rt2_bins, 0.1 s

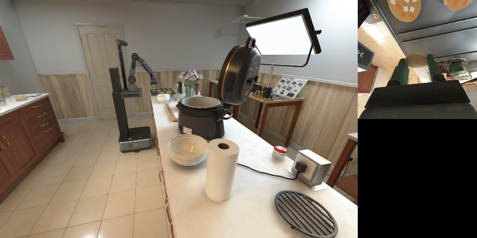R 366 -50 99, 0 -34 -94, 100 -3 1, 45. Base. Camera 204 -2320 545, 21 89 -40, 97 -24 -1

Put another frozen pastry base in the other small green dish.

0 130 121 144 128 128 127 140 128 128 128
